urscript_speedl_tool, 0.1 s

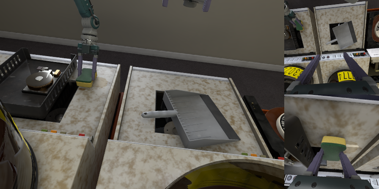R -195 501 657, -4 84 -53, 100 0 -9, 48. L 109 111 445, 0 100 0, 100 0 -7, 80. Camera 521, 6 66 75, 100 -10 0

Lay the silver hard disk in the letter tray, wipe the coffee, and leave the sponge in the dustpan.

speedl(in_tool([-0.011, 0.080, -0.002, 0.00, 0.00, 0.00]), a=5) # right
rq_move(108) # right
speedl(in_tool([0.000, 0.000, 0.000, 0.00, 0.00, 0.00]), a=5) # left
rq_move(0) # left
